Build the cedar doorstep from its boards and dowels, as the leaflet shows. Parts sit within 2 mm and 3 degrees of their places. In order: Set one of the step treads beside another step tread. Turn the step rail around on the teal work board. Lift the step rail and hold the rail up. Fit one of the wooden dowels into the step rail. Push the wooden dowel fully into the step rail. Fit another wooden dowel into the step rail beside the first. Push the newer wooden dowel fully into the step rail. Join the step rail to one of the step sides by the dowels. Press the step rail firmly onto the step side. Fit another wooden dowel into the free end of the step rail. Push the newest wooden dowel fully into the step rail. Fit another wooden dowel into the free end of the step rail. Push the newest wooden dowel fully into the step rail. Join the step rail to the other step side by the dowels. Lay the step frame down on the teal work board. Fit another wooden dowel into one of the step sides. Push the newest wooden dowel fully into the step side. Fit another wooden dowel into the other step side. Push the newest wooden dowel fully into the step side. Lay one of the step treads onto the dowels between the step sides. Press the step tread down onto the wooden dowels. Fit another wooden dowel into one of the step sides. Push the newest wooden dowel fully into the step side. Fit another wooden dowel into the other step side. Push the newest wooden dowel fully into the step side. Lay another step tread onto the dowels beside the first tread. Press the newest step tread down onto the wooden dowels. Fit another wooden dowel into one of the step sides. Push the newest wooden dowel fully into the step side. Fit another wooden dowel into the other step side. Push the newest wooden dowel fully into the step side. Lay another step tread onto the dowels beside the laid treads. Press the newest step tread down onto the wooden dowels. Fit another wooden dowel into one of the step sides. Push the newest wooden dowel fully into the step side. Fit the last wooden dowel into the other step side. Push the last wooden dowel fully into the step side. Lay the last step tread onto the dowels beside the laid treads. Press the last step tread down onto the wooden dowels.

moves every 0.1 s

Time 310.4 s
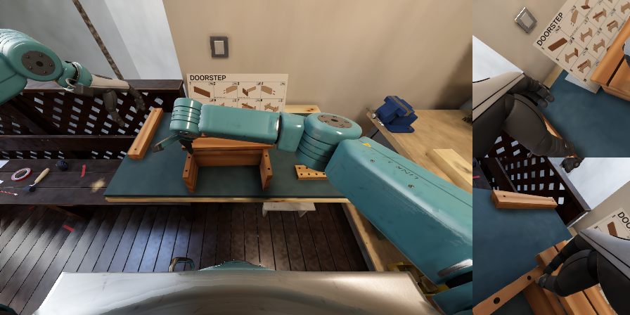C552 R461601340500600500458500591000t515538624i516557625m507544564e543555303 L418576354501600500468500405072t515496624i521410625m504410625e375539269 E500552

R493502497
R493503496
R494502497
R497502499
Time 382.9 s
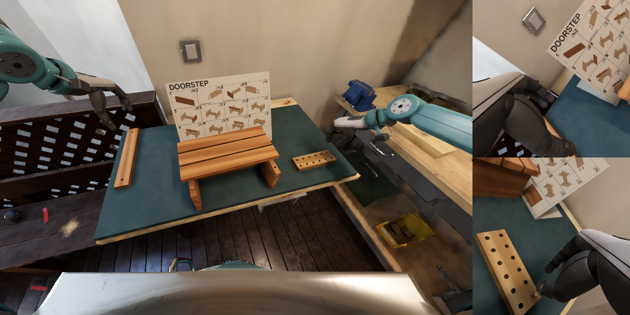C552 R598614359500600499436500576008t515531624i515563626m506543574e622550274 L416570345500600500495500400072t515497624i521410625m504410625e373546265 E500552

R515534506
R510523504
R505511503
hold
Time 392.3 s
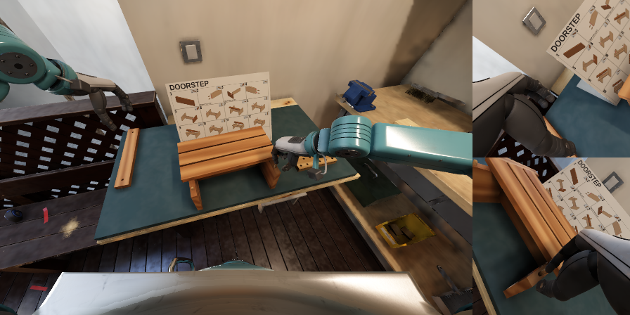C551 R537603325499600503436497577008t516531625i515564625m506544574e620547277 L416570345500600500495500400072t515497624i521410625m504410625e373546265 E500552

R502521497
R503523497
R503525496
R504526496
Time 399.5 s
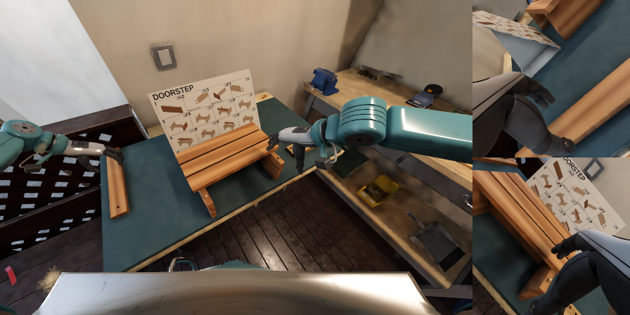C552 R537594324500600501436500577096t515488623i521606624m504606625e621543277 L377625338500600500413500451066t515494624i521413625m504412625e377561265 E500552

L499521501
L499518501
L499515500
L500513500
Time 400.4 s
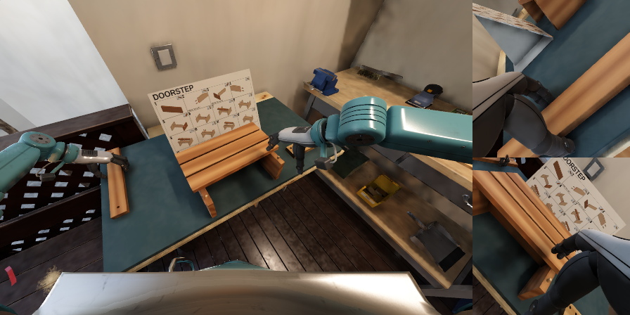C552 R537594324500600501436500577096t515488623i521606624m504606625e621543277 L376635338499600501413500451066t515494624i521413625m504412625e380566268 E500552

Lt500488500i500511500m500511500
Lt500488500i500512500m500512500
Lt500489500i500512500m500512500
Lt500501500i500501500m500500499
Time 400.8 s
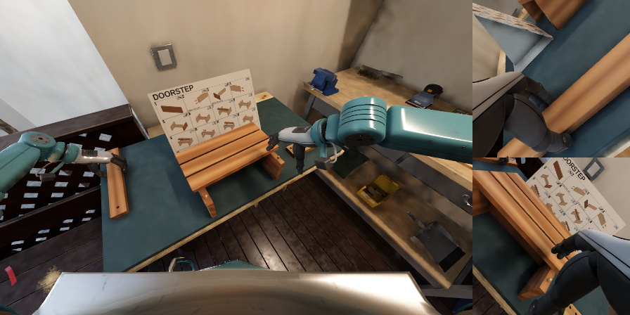C552 R537594324500600501436500577096t515488623i521606624m504606625e621543277 L376635338499600501413500451048t515486625i521423626m504423626e380566268 E500552

Lt500489499i500505499m500501499
Lt501477496i499511498m500504498
Lt502470493i499517496m500508498
Li499518496m500509498
Lt502471493i500520496m500512498
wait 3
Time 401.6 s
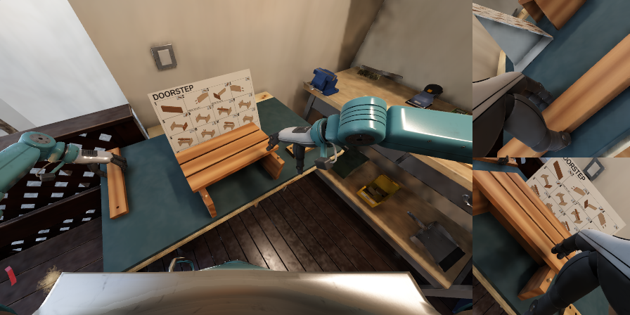C552 R537594324500600501436500577096t515488623i521606624m504606625e621543277 L376635338499600501413500451046t515484624i522423625m504423625e380566268 E500552

L500490500
L500478500
L500466500
L500458500
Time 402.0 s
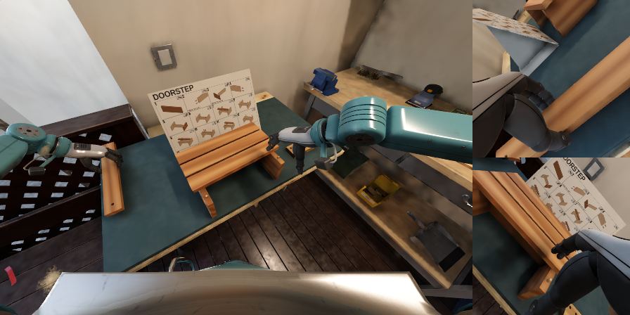C552 R537594324500600500436500577096t515488623i521606624m504606625e621543277 L376624338499600501413500451046t515484624i522423625m504423625e377563265 E500552

L500449500
L500442500
L500443500e492477495
L500449500e494478499
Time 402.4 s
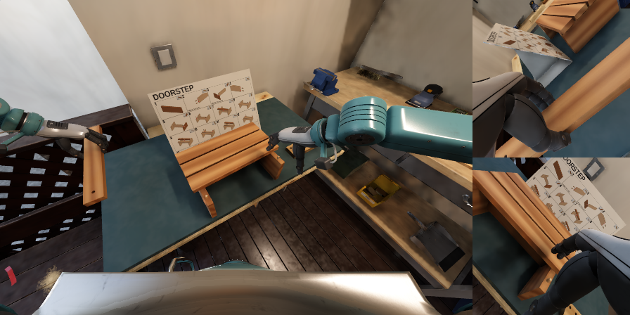C552 R537594324500600501436500577096t515488623i521606624m504606625e621543277 L376601339499600501413500451046t515484624i522423625m504423625e373554262 E500552

L500462500e497486501
L500474500
L501487500
hold
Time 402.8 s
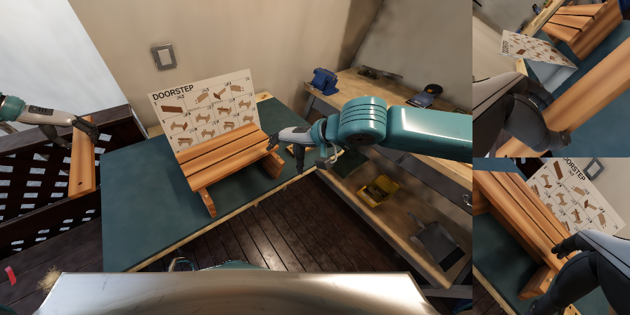C552 R537594324500600500436500577096t515488623i521606624m504606625e621543277 L376591338499600501413500451046t515484624i522423625m504423625e372549262 E500552

L500500500
hold
B500499501
B495493511
B488482527
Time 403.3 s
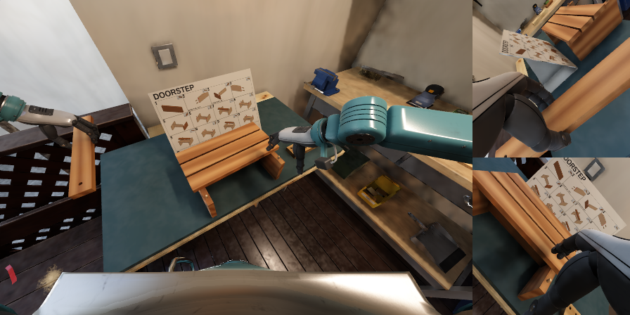C552 R537594324500600500436500577096t515488623i521606624m504606625e621543278 L377591338499600501413500451046t515484624i522423625m504423625e373549260 E500552

Lt503470492 B481470544
B477462555
B475460559
B477463555
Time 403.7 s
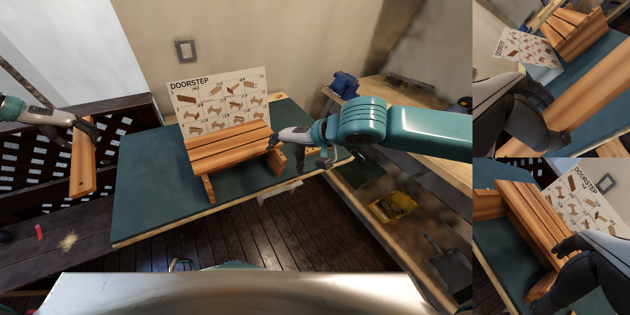C551 R537594324500600500436500577096t515488623i521606624m504606625e620543278 L376591338499600501413500451046t516484624i522423626m504423625e372549262 E500552

B481470544
B488482528
L500500501499500500500 B496494510
L498501502
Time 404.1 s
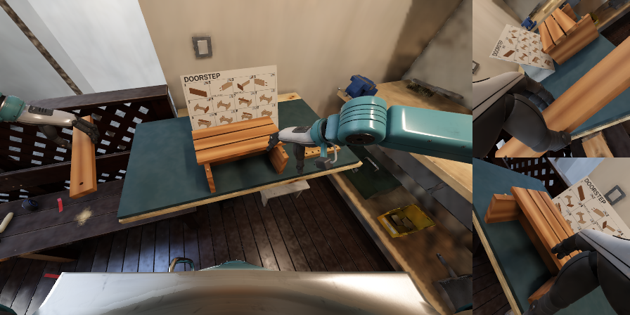C551 R537594324500600501436499577096t515488623i521606624m504606625e620543278 L376591338499600501413500451046t516484624i522423626m504423625e371549262 E500552

hold
L500500500
hold
hold
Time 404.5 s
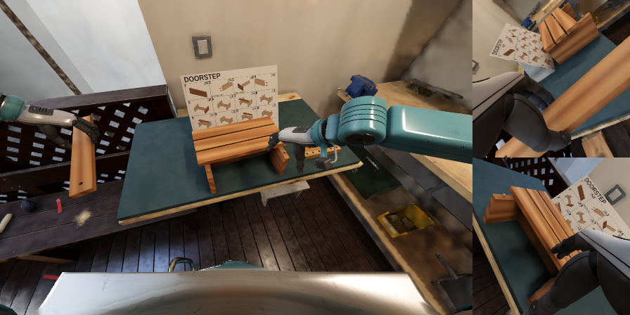C551 R537594324500600501436500577096t515488623i521606624m504606625e620543278 L376591338499600500413500451046t516484624i522423626m504423625e372549262 E500552

hold
hold
hold
R501490502498502502500t500501500i500499500m500499500 L510496501497497497500
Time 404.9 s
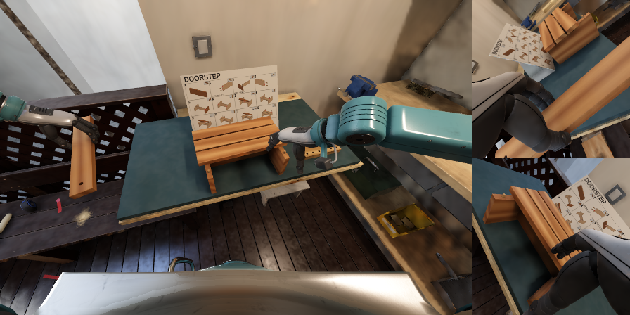C552 R537594324500600500436500577096t515488623i521606624m504606625e621543277 L376591338499600500413500451046t516484624i522423626m504423625e372549262 E500552

R500478505495504504500t500506501i500494501m500493500 L520492503494493494500
R501463508491506507500t500512501i500488501m500488500 L533487505492489491500
R501453509488508510500t500514501i500487501m500488500 L544483507489486488500
R502450511486510511500t500506500i500495500m500495500 L552480507486483486500
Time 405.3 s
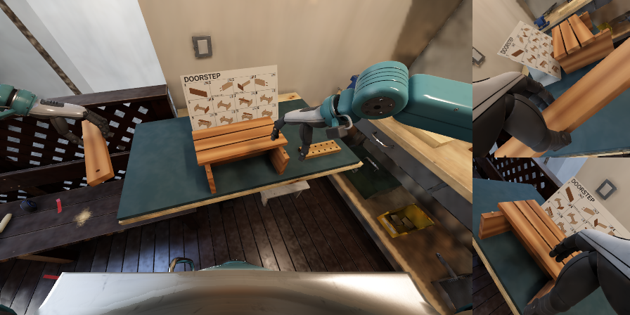C552 R537579326490599489443503582082t516499624i521594625m505596625e621538278 L390586340513599489421503438046t516484624i522423626m504423625e373550264 E500552

R501454514485511512500t500505500i500496500m500495500 L555479507485481485500
R501467517484511514500t500504500m500498500 L556479508485481484500
R501481520482512515500t500508500i500495500m500497500 L557480508485481483500e503499506
R501493523481513515500t500501500i500499500m499500500 L558481507485480483500e503501505
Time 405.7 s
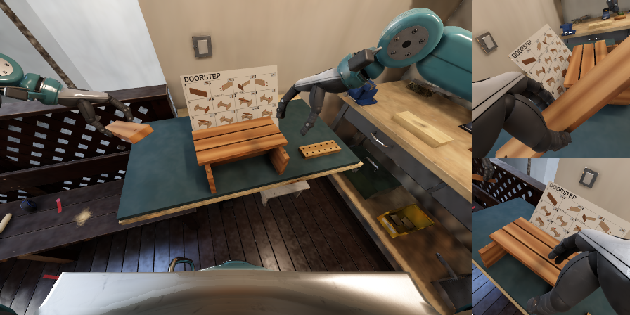C552 R537564333467589469456514589071t516505624i521590625m505592625e618535281 L415577343539589475442503418046t516484624i522423626m504423625e375550267 E500552

R501500524481514515500t500498500m500498500 L557483506485480484500e503503504
R501503525481514515500m500499500 L556485506485480484500
R501503525481515516500 L556486506484480484500
R501503524481515516500e492508508 L557488506484481483500
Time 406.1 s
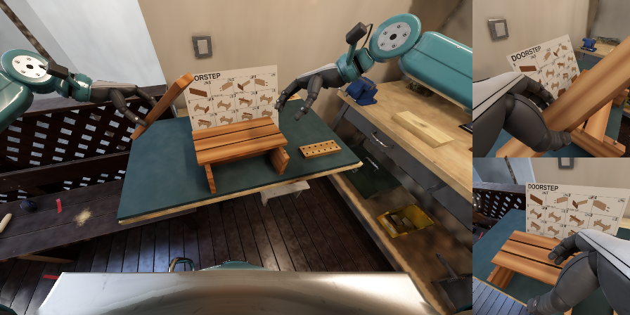C552 R536563343441567456469532590072t515504624i521590625m504591625e615539285 L441570345565571472468493406046t516484624i522423626m504423625e377552270 E500552

R501504523481514516500 L557489506485481483500
R500504523481514516500 L557491505485480484500
R500504523481514516500 L558493505485480484500
R500504523481514515500 L558497505485480484500
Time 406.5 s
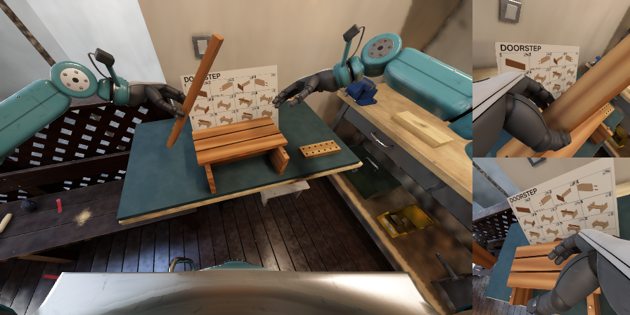C552 R535564353419537455477551583072t515503624i521590625m504591625e611544288 L467565348586547481492476403046t516484624i522423626m504423625e381554275 E500552

R500504522481514515500 L558501504485480484500
R499503520482513514500 L558505504485480484500
R499503517485511512500 L559509504485480483500
R500502512489509509500 L560511504484480483500
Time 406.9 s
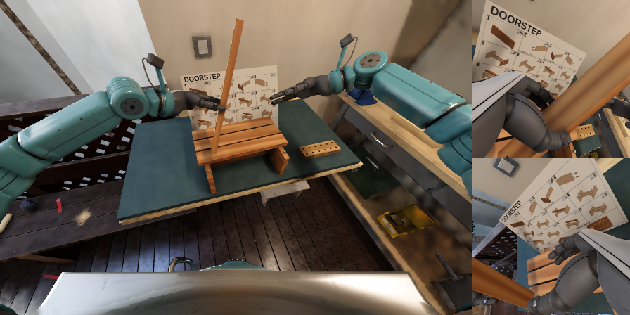C552 R535564362406508465479567571072t515503624i521590625m504591625e606549291 L492566350597523500510455412046t516484624i522423626m504423626e392561285 E500552

R500501508492506506500 L559511504485481484500
R500501504496503503500 L554510504486482486500e553535515
L547509503488483488500e554535508
L535507502491487491500e548533500
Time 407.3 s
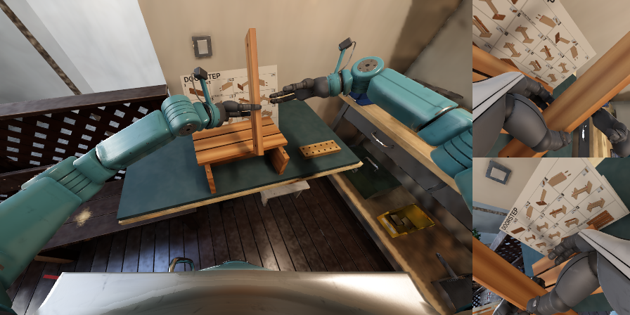C552 R534564364404500471479571567072t515503624i521590625m504591625e605551291 L516569352597504522519435427046t516484624i522423626m504422626e414576291 E500552

R500499499 L523505502493492494500e537526495
L510503501496496497500
L503502501499498499500
hold
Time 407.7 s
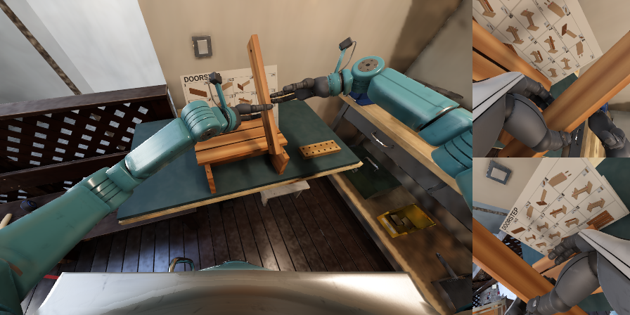C552 R534564364404500471479571568072t515503624i521590625m504591625e606551291 L522571353596500529521429433046t516484624i522423626m504422626e424583290 E500552

L500500500
hold
hold
R491500498t500503500i500498500m500497500
R483499496500499499500t500504500m500499500
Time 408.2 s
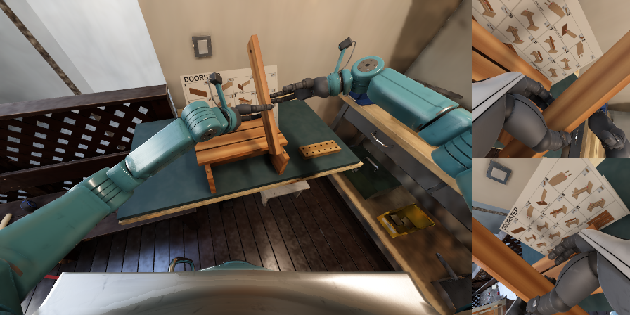C552 R533564364404500471479571568072t515504624i521590625m504590625e605551291 L522571353596500530521429433046t516484624i522423626m504422626e424583290 E500552

R480499494499499499500t500508500i500495500m500498500e498495503 Lt502471493i498520496m501511497
R480499494499499499500t500503500m500496500
R484500495t500503500m500498500
R488500496t500499500m500498500
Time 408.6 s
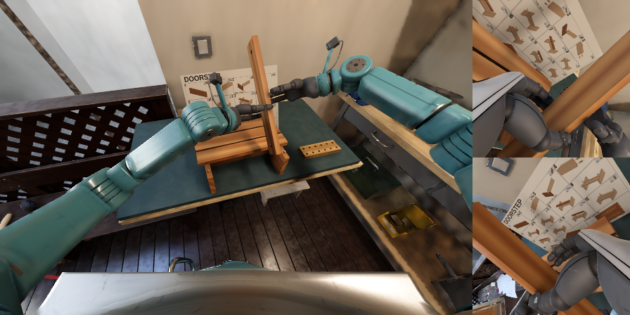C552 R525564362405501469479572566062t516509624i521585625m504587625e604549292 L522571353596500530521429433046t516484624i520423626m504423625e424583290 E500552

R494500498m500499500
hold
R500500500
hold
Rt499503500i500497500m500497500
Rt499508500i500492500m500492500
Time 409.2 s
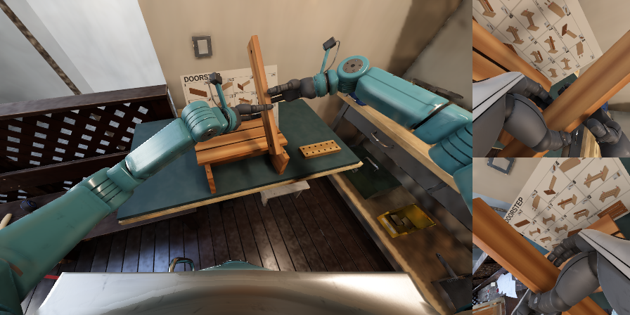C552 R523564361405501469479572567060t515510624i521584625m504584625e604549292 L522571353596500530521429433046t516484624i520423626m504423625e424583290 E500552

Rt500512500i500488500m500488500
Rt500511500i500488500m500488500 Lt501471493
Rt500499500i500499500m500498500
Rt501510499i500494499m500498499
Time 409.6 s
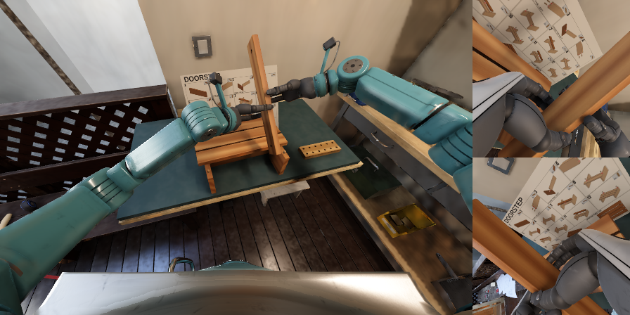C552 R523564361405501469480572567050t515513625i521578626m504578626e604549292 L522571353596500529521429433046t515484624i520423626m504423625e424583290 E500552

Rt502522496i499488498m500495498
Rt503530493i499482496m500492497
Rm500491497
Rt503530492i500479495m500488497
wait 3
Lt501478495i500515497m500508498
Lt500492499i500505499m500503499
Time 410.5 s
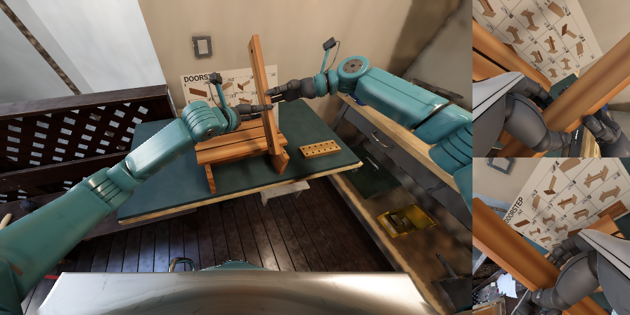C552 R523564361405501469479572567046t515516624i521577625m504577625e604549292 L522571353596500530521429433046t515484624i520423626m504422625e424583290 E500552

Lt500501500i500499500m500499500e503505497
Lt500501500i500499500m500499500
Lt500502500i500498500m500498500
Lt500502500i500498500m500498500
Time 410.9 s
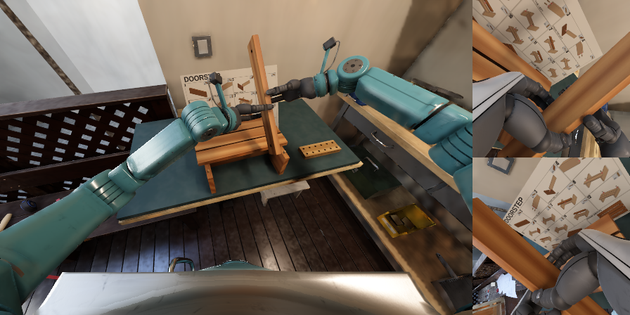C552 R523564361405501469479572567046t515516624i521577625m504577625e604549292 L522571353596500529521429433051t515486624i520420626m504420625e425584289 E500552

Lt500506500i500495500m500495500
Lt500510500i500490500m500490500
Lm500492500
Lt500505500i501495500
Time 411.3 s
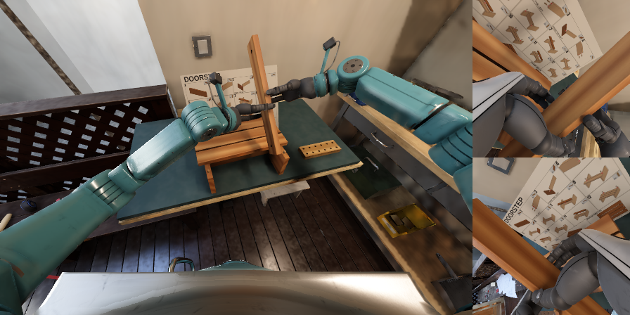C552 R523564361405501469479572567046t515516624i521577625m504577625e604549292 L522571353596500530521429433070t515496624i520411626m504411625e425584289 E500552

hold
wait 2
Le502503497
hold
hold
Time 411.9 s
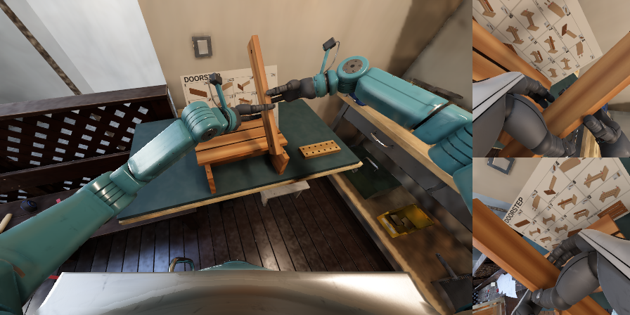C552 R523564361405501469479572567046t515516624i521577625m504577625e604550292 L522571353596500530521429433071t515496624i521411626m504411625e426585289 E500552

L498500499
L490500497
L480500494t500497500i500502500m500503500
L468500490501501501500t500492500i500507500m500508500
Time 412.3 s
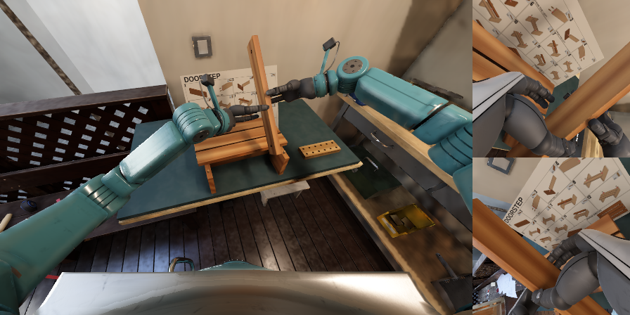C552 R523564361405501469479572567046t515516624i521577625m504577625e604550292 L516571351596500530521429432068t515495624i521412626m504412625e422585287 E500552

R499500499501500499500 L461501488502503503500t500488500i500511500m500512500
R499499498503499497500 L463502490505507506500t500489500i500511500m500512500
R498497496505498495500 L469503492508511509500t500489500i500512500m500512500
R496495493508497491500 L469504493510514513500t500490500i500512500m500513500
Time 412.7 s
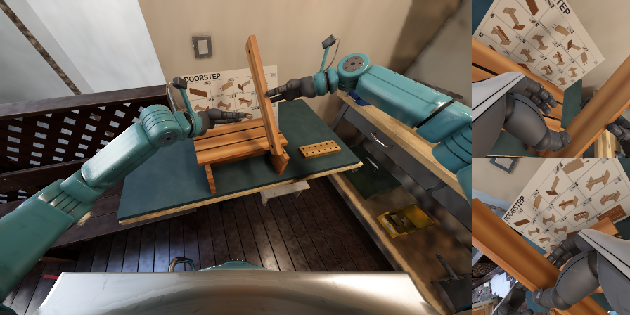C552 R523564360406509468482569570046t515516624i521577625m504577625e605548292 L501572347598509518520438424040t515482625i521426626m504427626e406582281 E500552

R495494491511496488500 L467505492512516516500t500491500i500508500m500506500
R494492488514494486500 L465505491513518517500t500492500i500506500m500505500
R493492487515494485500 L465506491514519517500t500498499i500504499m500502499
R493494487515494485500 L466506491514518518500t501489497i500510497m500506498
